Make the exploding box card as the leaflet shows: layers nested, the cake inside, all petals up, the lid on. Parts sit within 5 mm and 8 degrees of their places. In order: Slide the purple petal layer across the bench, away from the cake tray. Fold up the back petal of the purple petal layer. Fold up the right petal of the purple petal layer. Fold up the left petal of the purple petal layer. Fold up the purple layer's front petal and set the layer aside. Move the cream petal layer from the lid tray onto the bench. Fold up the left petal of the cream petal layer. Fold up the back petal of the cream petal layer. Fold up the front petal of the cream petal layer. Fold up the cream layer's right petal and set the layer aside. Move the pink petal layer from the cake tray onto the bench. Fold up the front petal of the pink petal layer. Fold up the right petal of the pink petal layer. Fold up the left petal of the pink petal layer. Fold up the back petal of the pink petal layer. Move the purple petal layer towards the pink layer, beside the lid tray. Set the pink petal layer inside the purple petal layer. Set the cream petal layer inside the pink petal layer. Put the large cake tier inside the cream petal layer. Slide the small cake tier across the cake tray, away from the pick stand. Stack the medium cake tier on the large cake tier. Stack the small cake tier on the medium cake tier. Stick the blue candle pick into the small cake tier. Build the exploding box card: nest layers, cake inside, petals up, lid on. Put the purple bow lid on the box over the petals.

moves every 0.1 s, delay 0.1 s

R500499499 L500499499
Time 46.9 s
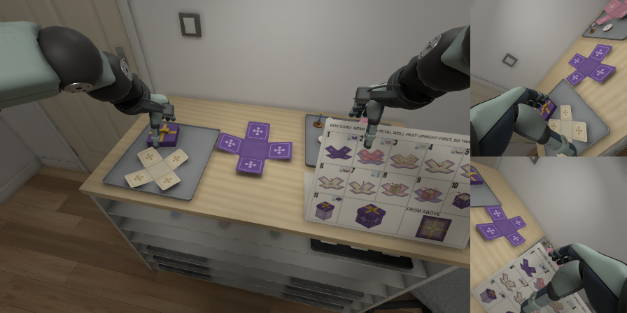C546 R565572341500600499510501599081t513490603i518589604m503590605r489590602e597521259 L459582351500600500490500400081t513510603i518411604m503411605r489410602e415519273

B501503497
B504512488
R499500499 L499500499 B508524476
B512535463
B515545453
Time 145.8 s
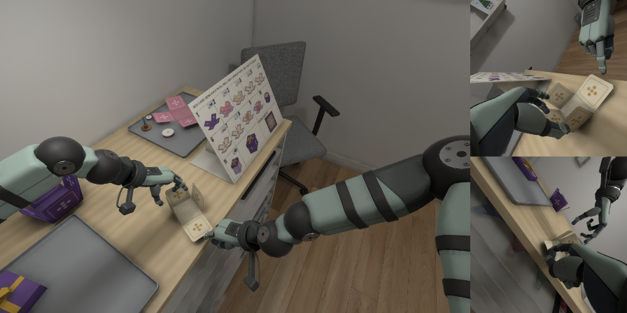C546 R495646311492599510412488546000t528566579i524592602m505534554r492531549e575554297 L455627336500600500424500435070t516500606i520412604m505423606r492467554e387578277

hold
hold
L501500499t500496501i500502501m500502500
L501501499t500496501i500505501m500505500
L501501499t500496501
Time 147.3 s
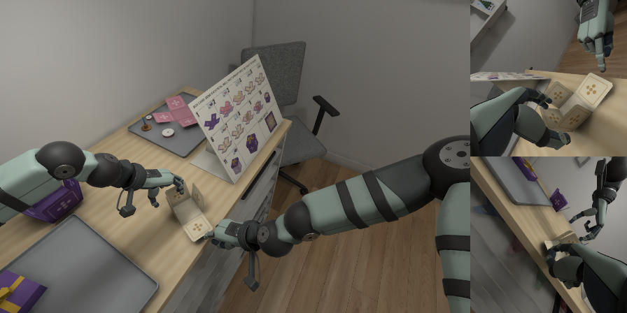C546 R495646311492599510412488546000t528566579i524592602m505534554r492531549e575554297 L455630336501600501424501436054t513494605i519425606m505429605r492466555e387578276

L500502498t500496500i500503500m500505500
L500502499t500496500i501503500m500505500
L501502499500500499500t500496500i501503500m500505500
L501502499t500496500i500504500m500505500
L501503499t500496500i500504500m500505500
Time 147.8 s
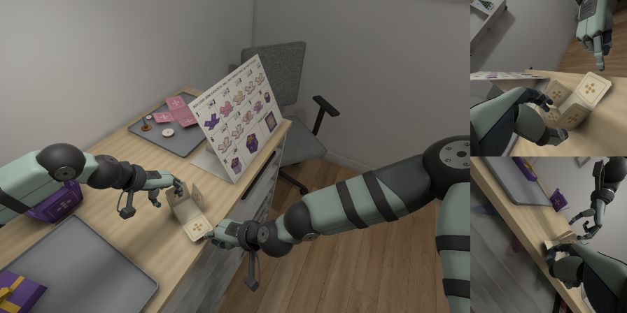C546 R495646311492599510412488546000t528566579i524592602m505534554r492531549e575554297 L455631336501600501424502436044t513489605i520429606m505435605r492466555e386579275

L500503499t500496500i500504500m500505500
L501503499t500496500i500505500m500505500
L501502499t500496500i500505500m500505500
L501502499t500496500i500505500m500505500
L501503499t500496500i500506500m500505500
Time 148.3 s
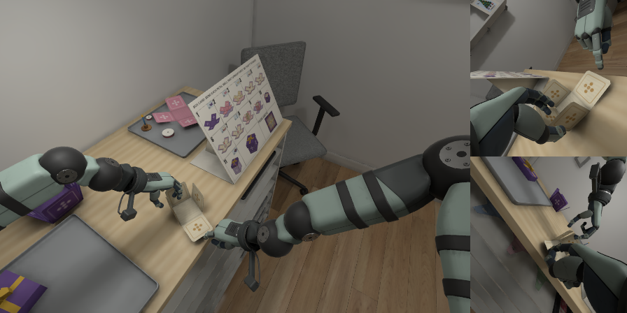C546 R495646311492599510412488546000t528566579i524592602m505534554r492531549e575554297 L455633336502600501424502436031t513483605i520436606m505443605r492466555e386579275

L501503499t500496500i500506500m500505500e501505501
L501503499t500495500i500506500m500505500
L500503499t500495500i500507500m500506500
L501502499t500495500i500507500m500506500
L501502499t500495500i500507500m500506500
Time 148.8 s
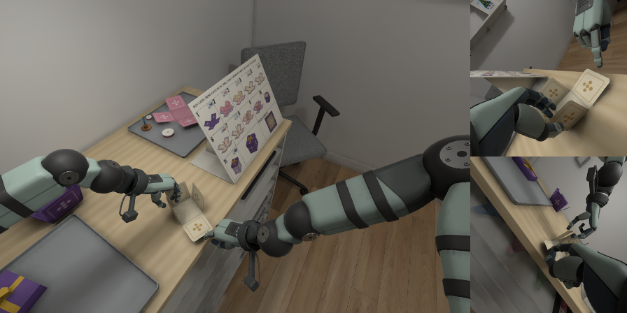C546 R495646311492599510412488546000t528566579i524592602m505534554r492531549e575554297 L455635336502600501424502436017t513477605i520445606m505451606r492466555e386580275

Lt500495500i500507500m500506500
Lt500495500i500507500m500505500
Lt500495500i500507500
Lt500495499i500506499
Lt500494500
